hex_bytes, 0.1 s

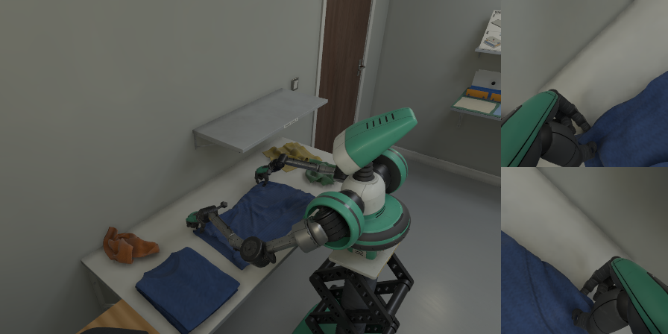R 37 1152 1666, -7 100 6, -84 -9 54, 9, tips 15 29 124, 15 63 125, 6 44 74, -10 40 66, -21 39 60. L -270 1152 1293, -6 99 8, 67 10 -74, 8, tips 14 -29 124, 16 -61 126, 6 -43 74, -10 -40 66, -21 -39 59. Base. Camera 1170, -1 53 85, 100 2 0

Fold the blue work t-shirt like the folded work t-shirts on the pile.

8017EC800800800800F347FF8127FE8007EC800800800800800800800800800800807816807800800800FC08037F080180381A801800800800800800800800800800800800800
